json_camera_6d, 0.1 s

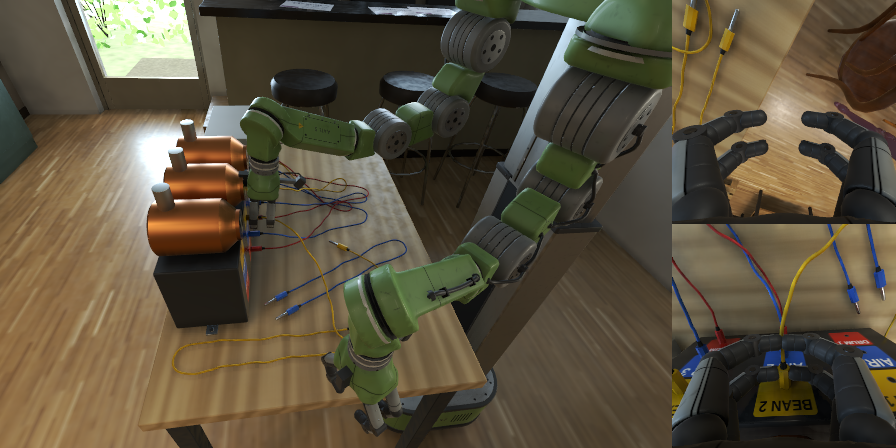R -176 -6 819, -16 75 64, 11 66 -75, 0, tips 19 -7 130, 18 4 130, -18 11 129, -18 -12 128. L 35 281 553, -6 75 66, 60 56 -58, 34, tips 18 25 131, 18 -25 131, -18 -25 130, -18 25 131. Base. Camera 672, 6 -75 -66
{"right": {"position": [-0.176, -0.006, 0.819], "rotation": [0.981, 0.048, 0.188, 0.111, 0.657, -0.746], "gripper": 0.000, "thumb": [0.019, -0.007, 0.130], "index": [0.018, 0.004, 0.130], "middle": [-0.018, 0.011, 0.129], "ring": [-0.018, -0.012, 0.128]}, "left": {"position": [0.035, 0.281, 0.553], "rotation": [0.801, -0.356, 0.482, 0.595, 0.559, -0.578], "gripper": 0.034, "thumb": [0.018, 0.025, 0.131], "index": [0.018, -0.025, 0.131], "middle": [-0.018, -0.025, 0.130], "ring": [-0.018, 0.025, 0.131]}, "base": [0.000, 0.000, 0.000]}

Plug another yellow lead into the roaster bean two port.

{"right": {"position": [-0.187, -0.007, 0.818], "rotation": [0.980, 0.048, 0.194, 0.114, 0.659, -0.743], "gripper": 0.001, "thumb": [0.019, 0.013, 0.114], "index": [0.018, -0.026, 0.102], "middle": [-0.018, -0.019, 0.106], "ring": [-0.018, 0.019, 0.105]}, "left": {"position": [0.035, 0.280, 0.553], "rotation": [0.801, -0.357, 0.481, 0.595, 0.558, -0.578], "gripper": 0.033, "thumb": [0.018, 0.024, 0.131], "index": [0.018, -0.026, 0.131], "middle": [-0.018, -0.025, 0.130], "ring": [-0.018, 0.024, 0.131]}, "base": [0.000, 0.000, 0.000]}
